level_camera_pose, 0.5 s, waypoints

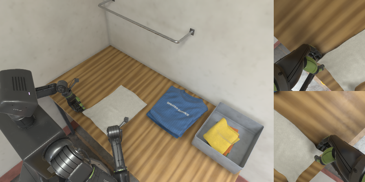R -168 1086 574, -55 56 62, 50 82 -28, 27, tips 15 26 124, 21 68 126, 4 68 126, -13 68 122, -28 70 110. L -376 1085 756, 67 56 -49, 35 -81 -46, 27, tips 15 -26 124, 21 -68 126, 4 -68 125, -12 -68 122, -28 -70 109. Base. Camera 1924, 0 76 65, 100 0 0
R458771394445556562550582472027t500500500i500500500m500500500r500500500l500500500 L406771439567556451535419454027t500500500i500500500m500500500r500500500l500500500 B500500500

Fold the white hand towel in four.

R463764390443553563548583473035t500496500i500503500m500503500r500503500l500504500 L402764443568554450534417455035t500504500i500497500m500497500r500497500l500497500
